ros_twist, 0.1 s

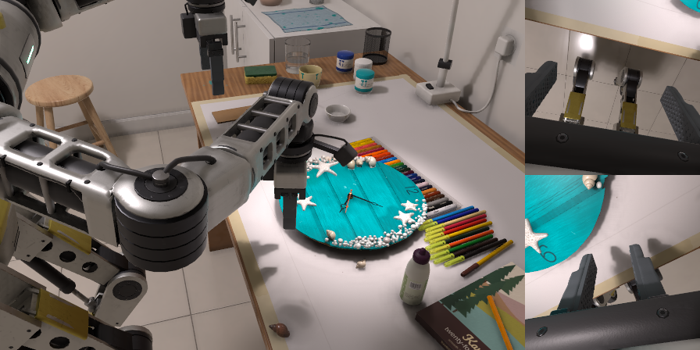R 479 -206 82, 1 0 -100, -33 -94 -1, 36. L 402 38 238, 0 0 -100, 0 -100 0, 110. Camera 281 -778 589, 21 79 -58, 96 -26 -1

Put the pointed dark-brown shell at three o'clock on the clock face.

right_twist: {linear: {x: -0.088, y: -0.210, z: -0.003}, angular: {x: -0.02, y: 0.03, z: -0.45}}
right_gripper: {position: 0.039}
left_twist: {linear: {x: 0.000, y: 0.000, z: 0.000}, angular: {x: 0.00, y: 0.00, z: 0.00}}
left_gripper: {position: 0.110}
